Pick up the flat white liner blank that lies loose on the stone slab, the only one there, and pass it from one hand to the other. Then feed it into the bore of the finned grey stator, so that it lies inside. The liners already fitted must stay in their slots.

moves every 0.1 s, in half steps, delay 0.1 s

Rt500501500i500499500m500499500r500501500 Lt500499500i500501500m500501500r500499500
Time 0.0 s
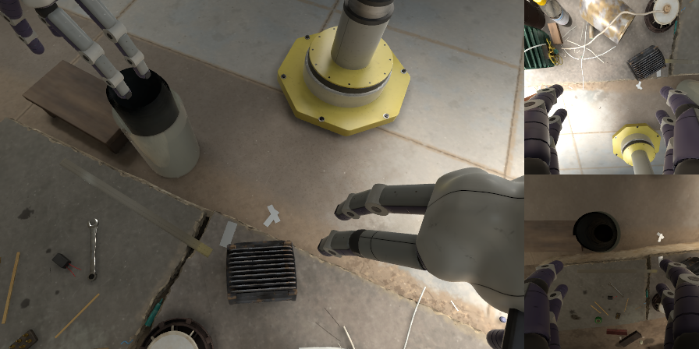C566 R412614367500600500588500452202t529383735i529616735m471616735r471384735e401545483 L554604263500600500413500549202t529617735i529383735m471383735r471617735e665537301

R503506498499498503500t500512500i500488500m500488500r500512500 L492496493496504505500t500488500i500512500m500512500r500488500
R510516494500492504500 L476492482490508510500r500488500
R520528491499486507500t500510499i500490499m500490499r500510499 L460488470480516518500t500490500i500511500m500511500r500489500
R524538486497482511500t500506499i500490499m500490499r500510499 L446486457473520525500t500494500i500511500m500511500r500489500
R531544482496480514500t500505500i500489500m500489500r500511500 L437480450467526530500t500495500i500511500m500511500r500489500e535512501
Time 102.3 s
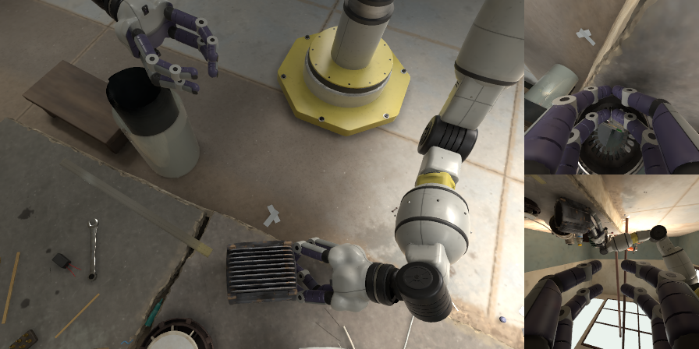C566 R465636379576517437564500577040t529467735i529533735m471533735r471467734e386575540 L522711278430568522507537408000t530513735i529488735m471487735r471512735e633682361

Lt500494499i500507499m500507499r500493499
L502498499t500494500i500506499m500503499r500497499
L502494499t500496498i500506497m500507497r500494497
L503490498501498502500t500492496i500511495m500512495r500488495
L502488496499498503500t500489495i500516493m500517493r500483493
L504488495500500504500t500488495i500518492m500519492r500481492
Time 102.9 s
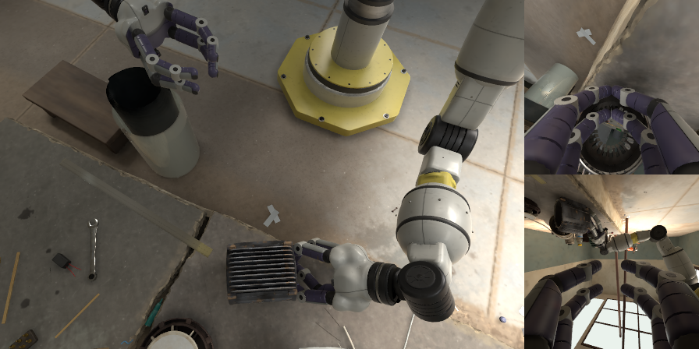C566 R465636379576517437564500577040t529467735i529533735m471533735r471467734e386575539 L523710278430568522508538408000t530510735i529489736m471487736r471511736e633682361

L502486496500500504500t500488495m500519492r500481492
L504488495e495500503
L502492496497498502500
L500494496489500501500
L501498497481500499500
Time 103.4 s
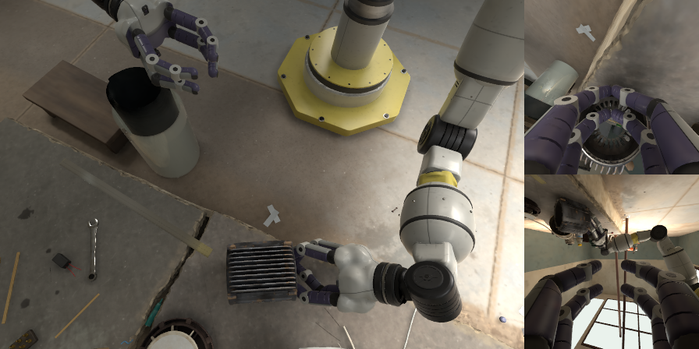C566 R465636379576517437564500577040t529467735i529533735m471533735r471467734e386575540 L523707277428566521507537407000t530510735i529490736m471487736r471511736e633682362

L501498497473500497500
L501500497467500498500
L499502498465500499500
L500502500469500499500
L500500500475500500500
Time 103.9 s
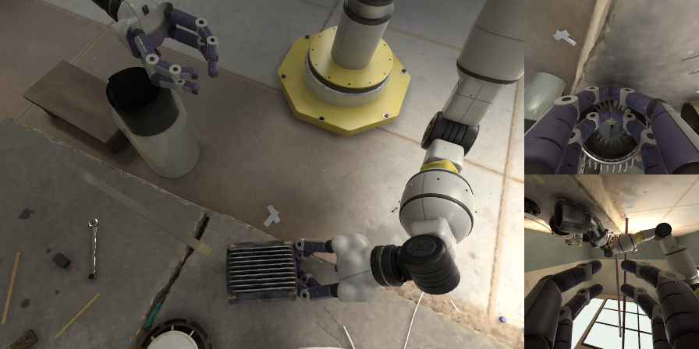C566 R465636379576517437564500577040t529467735i529533735m471533735r471467734e386575540 L523707275429571504507513401000t530510735i529490736m471487736r471511736e639686368

L502500499479500500500e511514528
L499502498487500501500
L498502501491500500500
hold
hold
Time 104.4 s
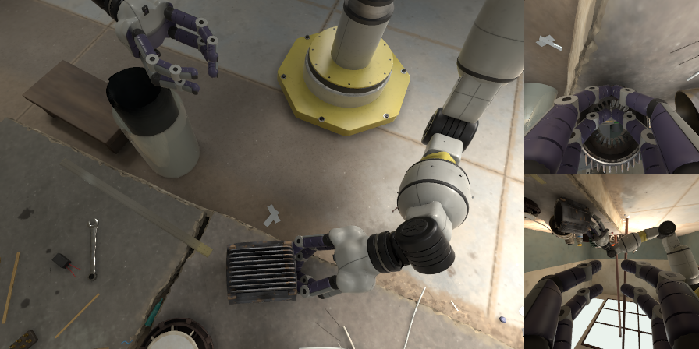C566 R465636379576517437564500577040t529467735i529533735m471533735r471467734e386575540 L523708274430571492507496400000t530510735i529490736m471487736r471511736e642689373

hold
L499500498
L497500499
L497500499t500493496i500513494m500514494r500487494
Lt500500498i500503497m500505497r500497497
Lt500505500i500496499m500498499r500504499
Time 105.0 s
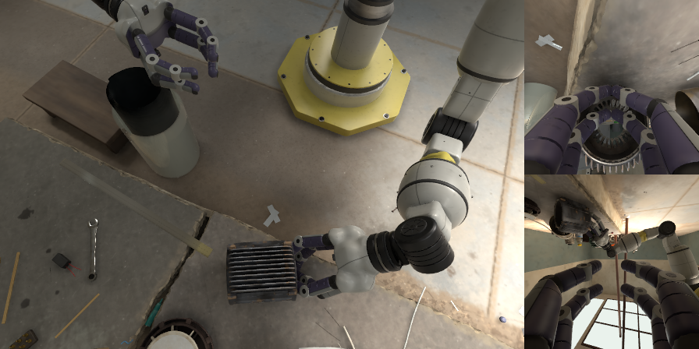C566 R465636379576517437564500577040t529467735i529533735m471533735r471467734e386575539 L523707274430571492507496400000t530510735i529490735m471487736r471511736e642689373

Lt500504500i500495500m500497499r500504499
Lt500503500i500496500m500497499r500504499
Lm500497500r500502500
Lm500497500
L500500500
